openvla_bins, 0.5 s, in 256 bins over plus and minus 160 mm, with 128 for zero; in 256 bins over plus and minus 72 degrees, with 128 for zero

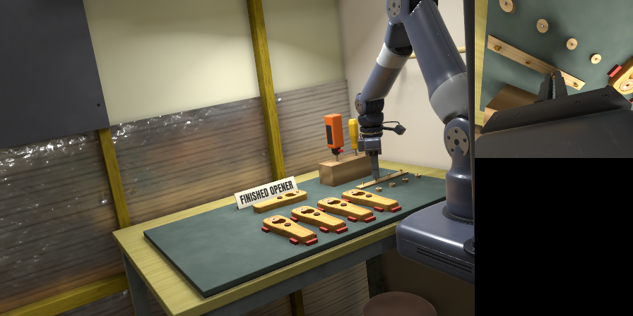R 435 48 1349, 15 97 21, -30 25 -92, 8. Base. Camera 437, -15 -97 -20

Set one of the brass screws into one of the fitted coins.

85 111 90 128 128 128 11 128 128 128
